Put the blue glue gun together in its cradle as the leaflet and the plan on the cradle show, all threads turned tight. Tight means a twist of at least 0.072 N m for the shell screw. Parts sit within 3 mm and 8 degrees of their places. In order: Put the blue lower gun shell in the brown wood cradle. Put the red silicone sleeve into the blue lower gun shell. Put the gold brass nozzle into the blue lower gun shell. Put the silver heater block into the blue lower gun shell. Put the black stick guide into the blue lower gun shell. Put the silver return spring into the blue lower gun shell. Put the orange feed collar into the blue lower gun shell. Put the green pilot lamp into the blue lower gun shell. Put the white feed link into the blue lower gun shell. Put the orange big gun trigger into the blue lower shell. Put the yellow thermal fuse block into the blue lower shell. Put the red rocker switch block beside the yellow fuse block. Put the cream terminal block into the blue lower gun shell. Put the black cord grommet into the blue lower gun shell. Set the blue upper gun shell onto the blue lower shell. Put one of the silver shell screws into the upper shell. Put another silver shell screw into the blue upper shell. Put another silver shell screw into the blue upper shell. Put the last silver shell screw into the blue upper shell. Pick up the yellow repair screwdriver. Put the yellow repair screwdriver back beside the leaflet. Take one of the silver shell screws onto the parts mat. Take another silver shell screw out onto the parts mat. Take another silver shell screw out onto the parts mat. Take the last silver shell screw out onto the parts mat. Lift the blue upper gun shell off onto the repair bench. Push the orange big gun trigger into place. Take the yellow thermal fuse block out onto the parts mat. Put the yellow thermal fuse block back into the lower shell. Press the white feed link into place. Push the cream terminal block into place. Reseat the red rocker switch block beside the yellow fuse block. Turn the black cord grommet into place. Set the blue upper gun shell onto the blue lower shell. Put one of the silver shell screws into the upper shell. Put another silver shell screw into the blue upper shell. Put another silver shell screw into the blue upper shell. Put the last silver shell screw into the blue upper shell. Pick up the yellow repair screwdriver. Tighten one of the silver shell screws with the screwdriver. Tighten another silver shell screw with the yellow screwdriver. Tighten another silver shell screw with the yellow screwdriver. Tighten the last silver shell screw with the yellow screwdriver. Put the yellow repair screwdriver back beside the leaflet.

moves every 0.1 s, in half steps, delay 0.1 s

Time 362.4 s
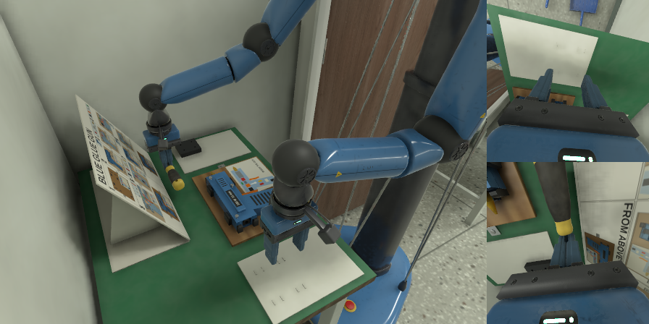C539 R441651435500600500411500454005e512567460 L521634344500600500412500452056e595586374

R500462500e498458498 L500460500e500460500
R500466500e496456498 L500466500e502460500
R500478500e492458496 L500480500e502466502
hold
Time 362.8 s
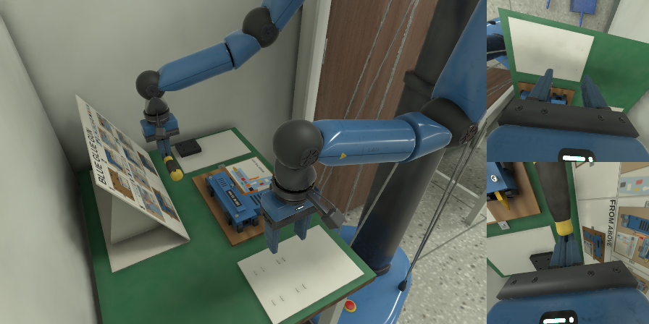C539 R441644435500600500411500454005e512557460 L521626344500600500412500452056e595577374

hold
hold
hold
hold
